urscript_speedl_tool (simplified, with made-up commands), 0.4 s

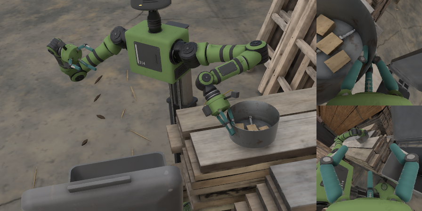R -389 845 1599, 77 12 -63, -64 1 -77, 102. L 182 1009 1249, 39 60 -70, -29 -64 -71, 9. Camera 2194, -6 57 82, 99 10 0

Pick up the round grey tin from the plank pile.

right: speedl(in_tool([0.000, 0.000, 0.000, 0.00, 0.00, 0.00]), a=5)
right: rq_move(0)
left: speedl(in_tool([-0.102, 0.067, -0.026, -0.32, -0.44, 0.41]), a=5)
left: rq_move(255)
